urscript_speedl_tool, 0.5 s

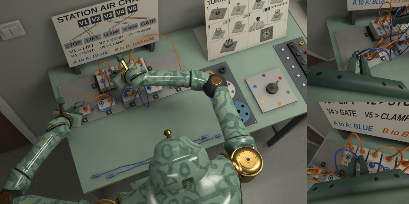R -127 1362 713, -53 72 44, 63 0 77, 12. L -282 1375 553, 12 73 68, 99 0 -17, 12. Base. Camera 1461, 3 92 39, 100 -3 0

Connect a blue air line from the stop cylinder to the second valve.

speedl(in_tool([-0.010, 0.000, 0.011, 0.00, 0.00, 0.00]), a=5) # right
rq_move(255) # right
speedl(in_tool([-0.012, 0.000, 0.012, 0.00, 0.00, 0.00]), a=5) # left
rq_move(255) # left
set_base([0.000, 0.000, 0.000])
